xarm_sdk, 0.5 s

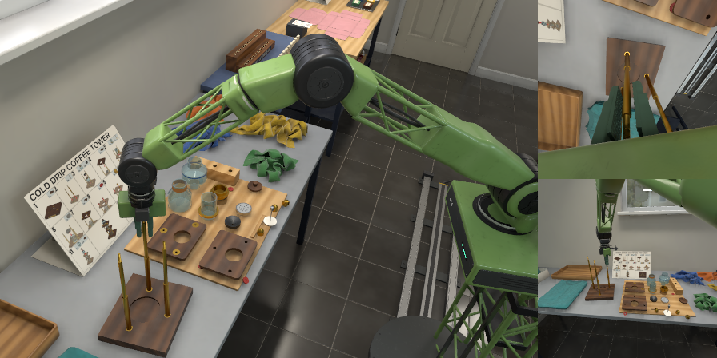R 1035 243 255, 0 1 -100, -95 -30 0, 17. Base. Camera 693 1087 1189, 3 -78 -63, -99 -13 10
arm.set_servo_cartesian([1034.8, 243.0, 254.6, -179.9, 0.3, -72.5])
arm.set_gripper_position(141)
base.move(0.0, 0.0, 0.0)

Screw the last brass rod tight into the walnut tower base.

arm.set_servo_cartesian([1034.9, 243.1, 254.9, -179.8, 0.3, -25.6])
base.move(0.0, -0.1, 0.0)
